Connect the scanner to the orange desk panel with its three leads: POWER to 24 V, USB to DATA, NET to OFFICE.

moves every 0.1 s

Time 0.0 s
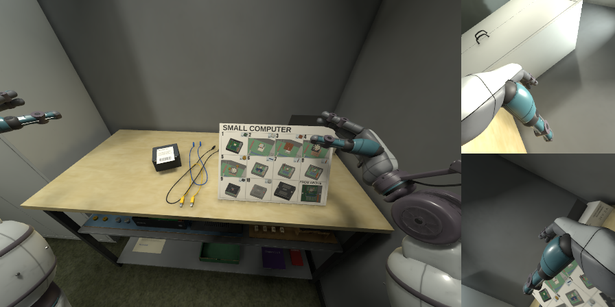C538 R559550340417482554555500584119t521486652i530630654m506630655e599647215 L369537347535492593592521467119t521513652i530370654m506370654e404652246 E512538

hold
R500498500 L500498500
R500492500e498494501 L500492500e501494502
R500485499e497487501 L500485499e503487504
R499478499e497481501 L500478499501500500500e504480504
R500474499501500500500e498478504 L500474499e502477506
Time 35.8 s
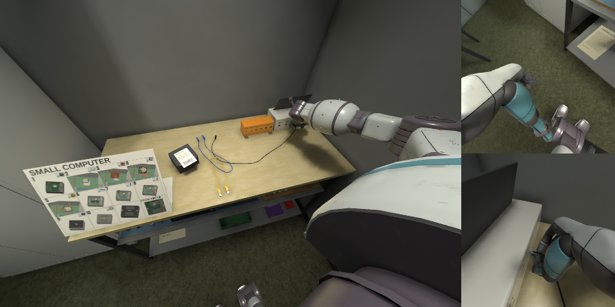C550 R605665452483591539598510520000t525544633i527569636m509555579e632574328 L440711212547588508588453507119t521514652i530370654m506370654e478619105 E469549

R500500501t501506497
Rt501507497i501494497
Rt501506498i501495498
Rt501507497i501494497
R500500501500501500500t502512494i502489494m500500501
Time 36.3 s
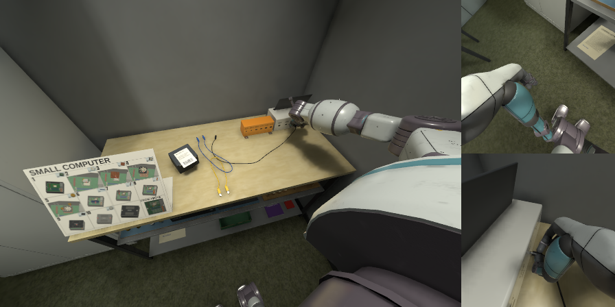C550 R605665452483591539598509520000t525544633i527569636m509555579e632575328 L440711212547588508588453507119t521514652i530370654m506370654e478619105 E469549

R499501502499502500500t503519490i504482489m500500502
R498501503499503500500t504526484i505476483m500500501
R498501504499504500500t505529482i506474481
R498501504499504500500m500500499
Ri506474480
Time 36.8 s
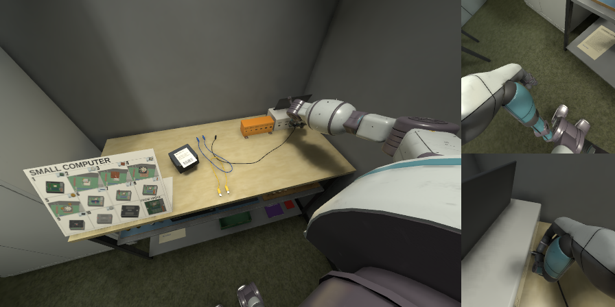C550 R604665453485591538598510514000t525545633i527569636m509555580e630577330 L440711212547588508588453507119t521514652i530370654m506370654e478619105 E469549

hold
hold
R501500505499497500500
R501500506499495499500
R501500506
R500501505499499500500
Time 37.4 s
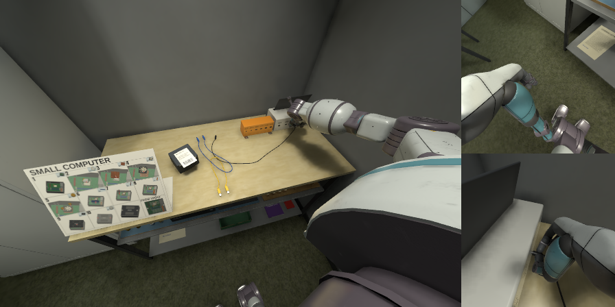C550 R605665454485592537598509519000t525545633i527569636m509555579e630576330 L440711212547588508588453506119t521514652i530370654m506370654e477619105 E469549

hold
hold
R500501503500500500500
hold
R501500501t505525484i506476483m500501499
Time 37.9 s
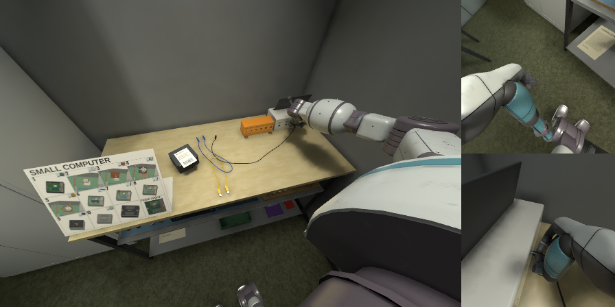C550 R604665454484592537598509519000t525545633i527569636m509555579e630576330 L440711212547588508588453507119t521514652i530370654m506370654e478619105 E469549

R502500497t504522487i505480486
R503500493t504518490i504483489
R503500490t502516491i503485490
R503500489t502515492i503486492
R503500491t501514492i503487492
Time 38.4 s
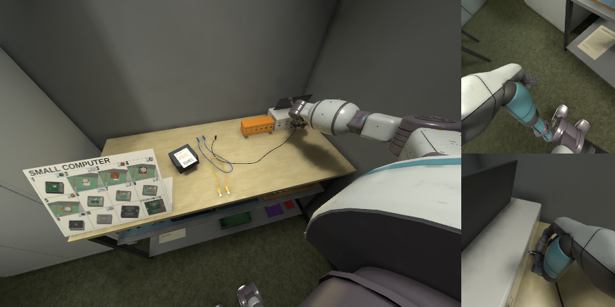C550 R605665450485592536598509519000t526545634i530569636m509556578e632575328 L440711212547588508588453507119t521514652i530370654m506370654e478619104 E469549

Rt501513493i500487492
Rt501509495i498491494
Rt501505497i496494496
Rt502506497i501495497
hold
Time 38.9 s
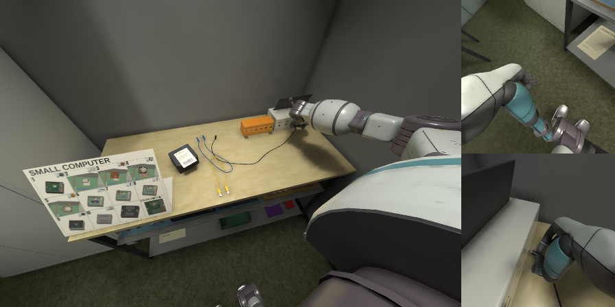C550 R606665450484592536598509519000t525544634i527569636m509556578e633574327 L440711212547588508588453507119t521514652i530370654m506370654e478619104 E469549

hold
hold
hold
hold
hold
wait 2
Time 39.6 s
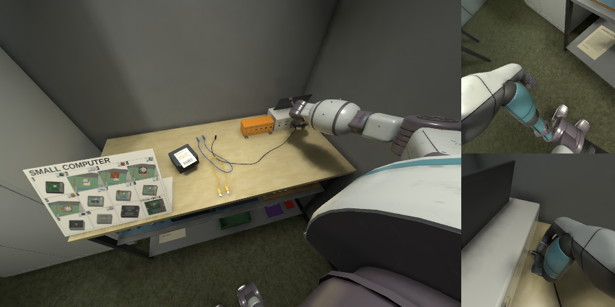C550 R606665450484592536598509519000t526544634i527569636m509556578e632574327 L440711212547588508588453507119t521514652i530370654m506370654e477619105 E469549

R500500500495501499500
R500501500492501499500
R499501500493501499500
hold
R500500500
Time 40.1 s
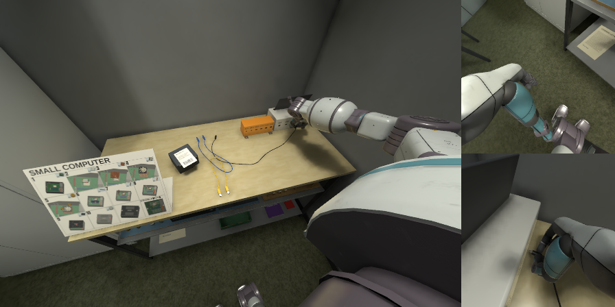C550 R606666449486595529598510517000t526544634i527569636m509556578e630576329 L440711212547588508588453507119t521514652i530370654m506370654e478619104 E469549

hold
hold
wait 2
R500502501
R499503503
R499503504
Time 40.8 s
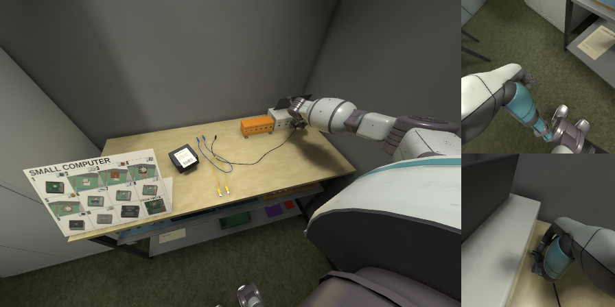C550 R606666450486595529598509517000t526544634i527569636m509556578e629576330 L440711212547588508588453507119t521514652i530370654m506370654e477619105 E469549

R499501504
R499500503
R498500503
hold
Rt501507497
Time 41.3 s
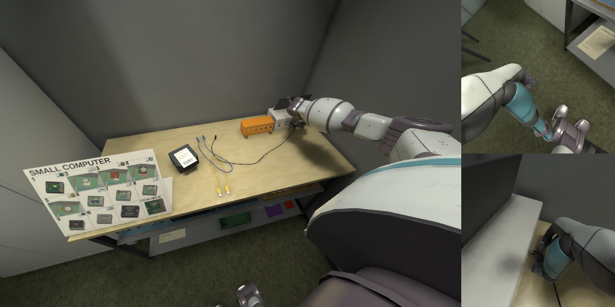C550 R605666451486595529598509517000t526544634i527569636m509556578e628578331 L440711212547588508588453507119t521514652i530370654m506370654e477619105 E469549

R500500501t501508496i501493496
Rt501509495i502492495
Rt501510495i502491495
Rt501511494i502490494
Ri502489494
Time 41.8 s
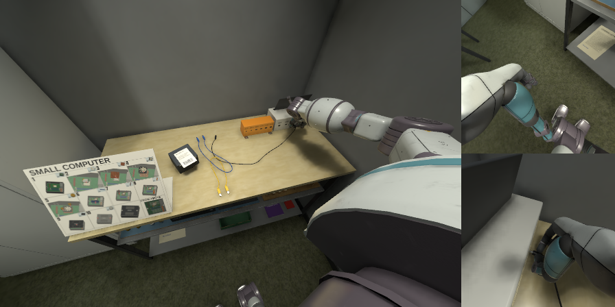C550 R605666452486595529598509517000t526544633i527569636m509556578e628577331 L440711212547588508588453507119t521514652i530370654m506370654e477619105 E469549

hold
R499500501
R499500503
hold
R499500503
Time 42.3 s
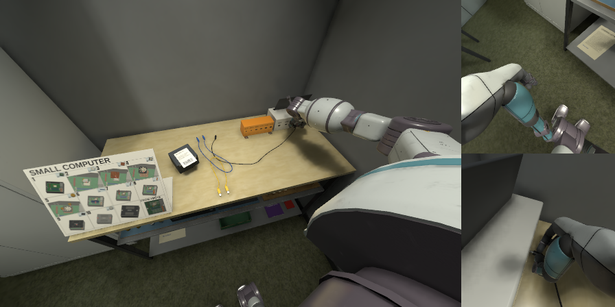C550 R605666452486595529598509517000t525544633i527569636m509556578e627578331 L440711212547588508588453507119t521514652i530370654m506370654e477619105 E469549

hold
hold
hold
hold
hold
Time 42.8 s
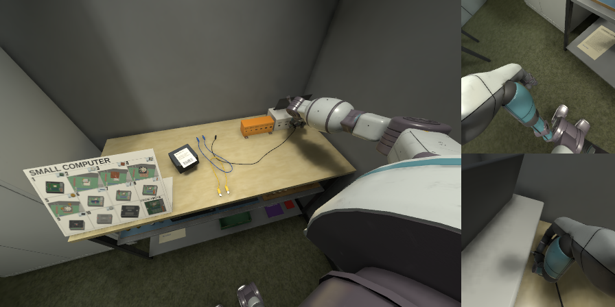C550 R605666452486595529598509517000t525544633i528569636m509556578e627578331 L440711212547588508588453507119t521514652i530370654m506370654e477619105 E469549

hold
hold
hold
hold
hold
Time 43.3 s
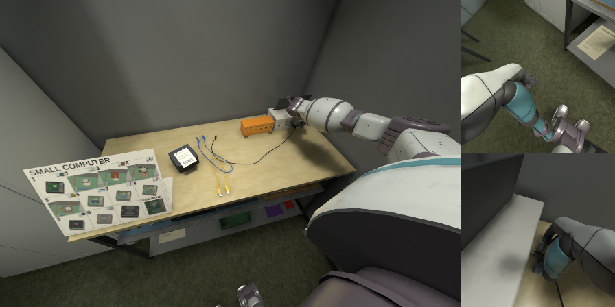C550 R605666452486595529598509517000t525544633i528569636m509556578e627578331 L440711212547588508588453507119t521514652i530370654m506370654e477619105 E469549

hold
hold
R499500502
R499500503
hold
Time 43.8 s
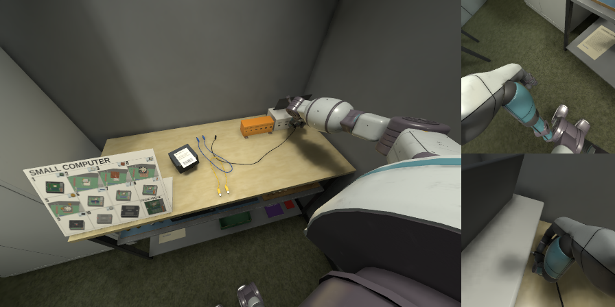C550 R605666453486595529598509517000t525544633i528569636m509556578e627578331 L440711212547588508588453507119t521514652i530370654m506370654e477619105 E469549

Rt503511495
hold
hold
hold
hold
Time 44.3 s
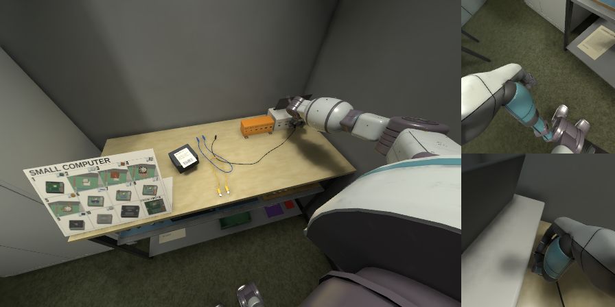C550 R605666453486595529598509517000t526544634i528569636m509556578e627578331 L440711212547588508588453507119t521514652i530370654m506370654e477619105 E469549

hold
hold
hold
hold
hold
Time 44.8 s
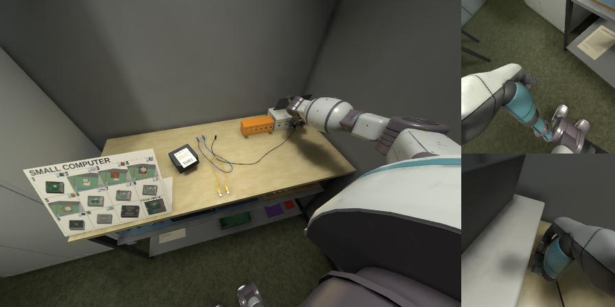C550 R605666453486595529598509517000t526544634i528569636m509556578e627578331 L440711212547588508588453507119t521514652i530370654m506370654e477619105 E469549

Rt501510495i501491494
Rt501507497i501494496
Rt501505497i501495497
R500500502
R499500503
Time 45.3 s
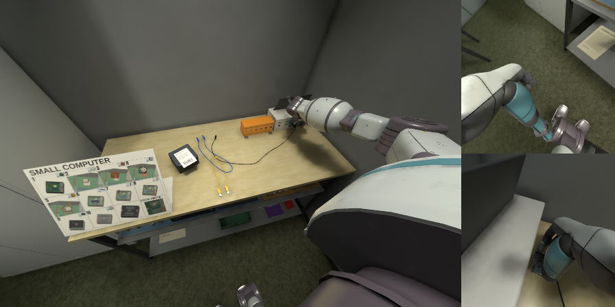C550 R605666453486595529598509517000t526544633i527569636m509556578e627578331 L440711212547588508588453507119t521514652i530370654m506370654e477619105 E469549

Rt500506497i501494497
Rt500506498
hold
Rt500507497i501493496
Rt501508496i502492496
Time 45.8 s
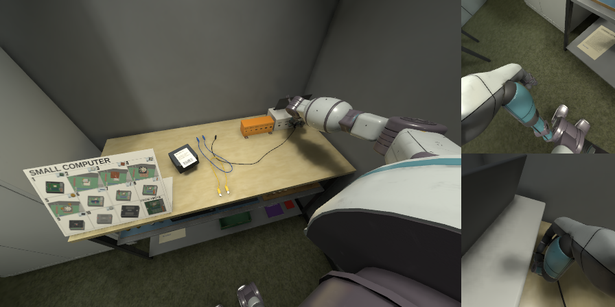C550 R605666454486595529598509517000t526544634i527570636m509556578e626579332 L440711212547588508588453507119t521514652i530370654m506370654e477619105 E469549

R501501499
R501500496t500507497i501494497
R502500495t500505497i500495497
R501499496
hold
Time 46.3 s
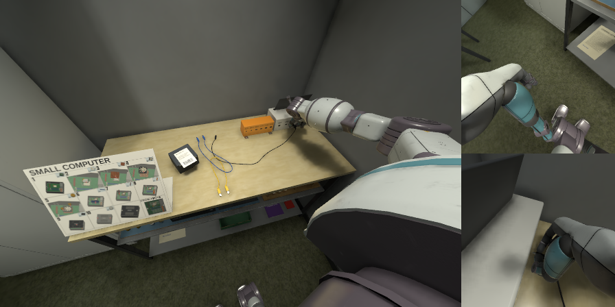C550 R605666452486595529598509517000t526544633i527569636m509556578e627578331 L440711212547588508588453507119t521514652i530370654m506370654e477619105 E469549

hold
hold
hold
hold
hold
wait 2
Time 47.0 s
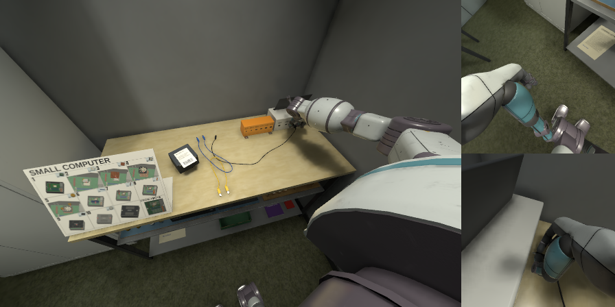C550 R605666452486595529598509517000t526544633i527569636m509556578e628578331 L440711212547588508588453507119t521514652i530370654m506370654e478619105 E469549

hold
hold
R501498501497497500500
R502496502495495499500
R502496502496496499500
hold
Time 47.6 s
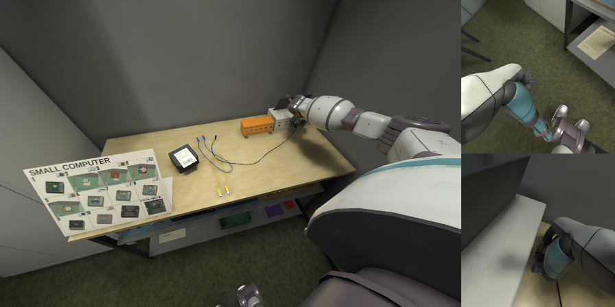C550 R605665452486596524597509521000t526544633i527569636m509556578e627577331 L440711212547588508588453507119t521514652i530370654m506370654e477619105 E469549

hold
hold
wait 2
R500500502
R499499504
R498499505
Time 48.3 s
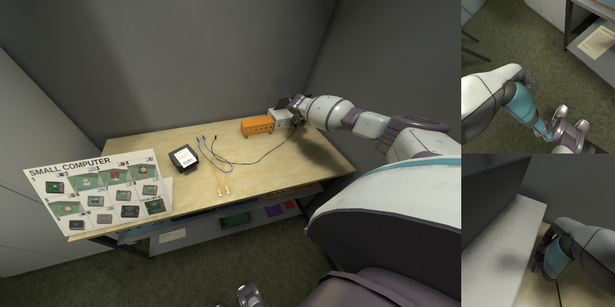C550 R605665453486596524597509521000t526544633i527569636m509556578e626578332 L440711212547588508588453507119t521514652i530370654m506370654e477619105 E469549

R499500504
R499500503
Rt500506498i501494497
R499500501t501507497
Rt501508497i502492496
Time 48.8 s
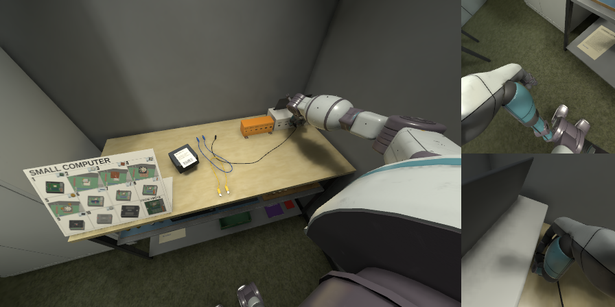C550 R605665454486596524597509521000t525544633i527569636m509556578e626578332 L440711212547588508588453507119t521514652i530370654m506370654e477619105 E469549

Rt501509496i502491495
Rt501510495i502490494
Rt502511495i502489494
hold
hold
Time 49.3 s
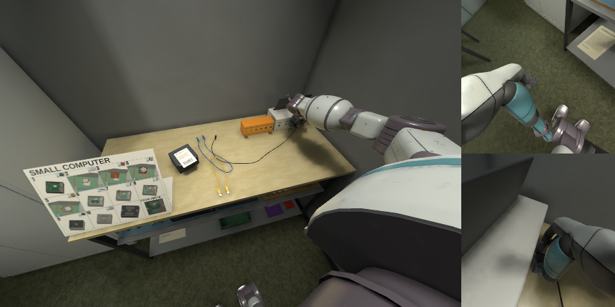C550 R605665454486596524597509521000t525544633i528570636m509556578e626578332 L440711212547588508588453507119t521514652i530370654m506370654e477619105 E469549

hold
hold
R499500503
hold
R498500503
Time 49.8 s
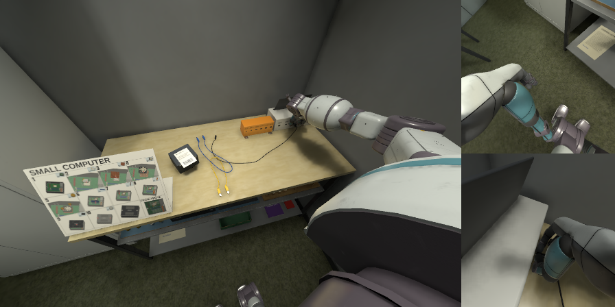C550 R605665454486596524597509521000t525545633i528570636m509556578e625578333 L440711212547588508588453507119t521514652i530370654m506370654e477619105 E469549

hold
R499500502
hold
hold
hold
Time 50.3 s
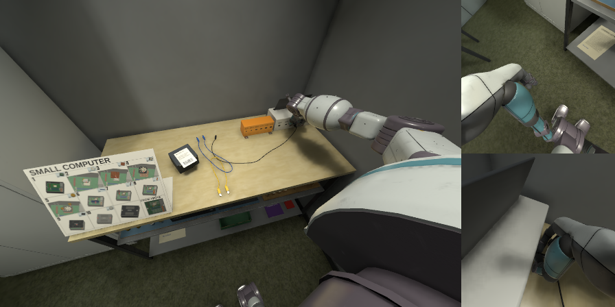C550 R605665455486596524597509521000t525545633i528570636m509556578e625579333 L440711212547588508588453507119t521514652i530370654m506370654e477619105 E469549

hold
hold
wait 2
Rt503513494i502487492
Rt502511495i501489494
R500500500t501504498i500496498
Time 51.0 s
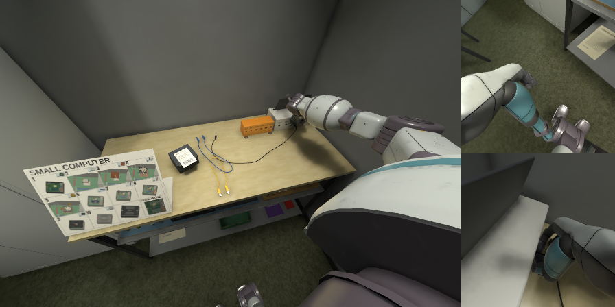C550 R605665455486596524597509521000t525545634i530569636m509556578e625579333 L440711212547588508588453507119t521514652i530370654m506370654e477619105 E469549

Rt500499500i499500500
Ri500501500
Rt500499500i500502500
Rt500498500
Rt500496500i500504500m500499502
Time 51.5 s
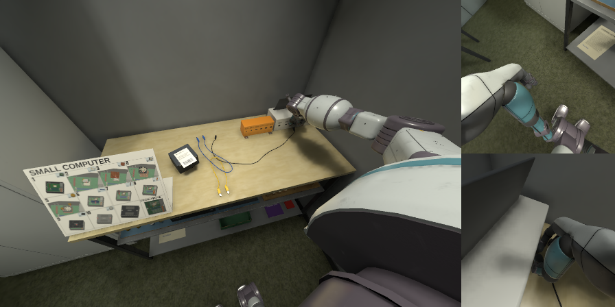C550 R605665454486596524597509521000t525543634i528571636m509556578e625579333 L440711212547588508588453507119t521514652i530370654m506370654e478619105 E469549

Rt499493500i498507500m500498508
Rt499496499i498506499m500498509
Rt499498500m500499509
Rm500500507
hold
